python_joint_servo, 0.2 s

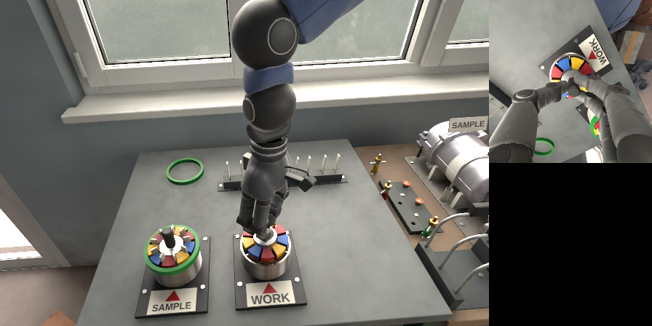R joints 95 31 -121 120 -62 -9 63, 586 -111 128, -2 2 -100, -38 93 3, 7, tips 0 -14 176, 15 15 177, -15 16 178. Torso joints 840. Base. Camera 281 110 593, 67 -39 -63, -53 -85 -4
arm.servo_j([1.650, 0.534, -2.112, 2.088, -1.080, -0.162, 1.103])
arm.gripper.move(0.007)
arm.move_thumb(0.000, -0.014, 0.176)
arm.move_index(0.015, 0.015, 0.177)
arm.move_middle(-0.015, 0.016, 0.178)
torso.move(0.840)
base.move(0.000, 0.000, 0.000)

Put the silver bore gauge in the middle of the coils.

arm.servo_j([1.632, 0.535, -2.116, 2.078, -1.072, -0.179, 1.091])
arm.gripper.move(0.000)
arm.move_thumb(0.000, 0.003, 0.168)
arm.move_index(0.015, 0.003, 0.172)
arm.move_middle(-0.015, 0.001, 0.172)
torso.move(0.842)
